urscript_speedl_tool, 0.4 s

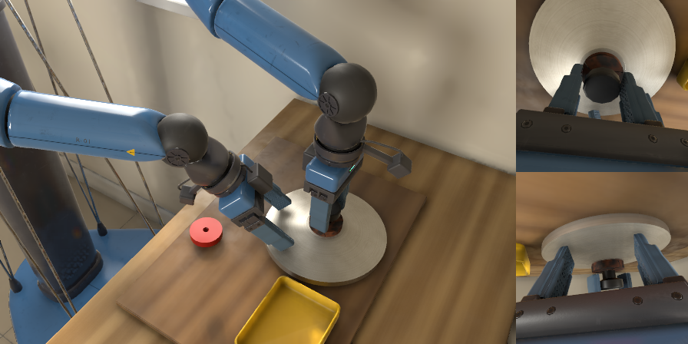R 40 584 500, 65 76 0, 0 0 100, 76. L 112 559 499, 0 100 0, -56 0 -83, 47. Base. Camera 627, 0 69 73, 100 0 0

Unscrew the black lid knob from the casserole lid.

speedl(in_tool([0.000, 0.000, 0.000, 0.00, 0.00, 0.00]), a=5) # right
rq_move(49) # right
speedl(in_tool([0.000, 0.001, -0.002, 0.00, 0.00, -0.08]), a=5) # left
rq_move(177) # left
set_base([0.000, 0.000, 0.000])
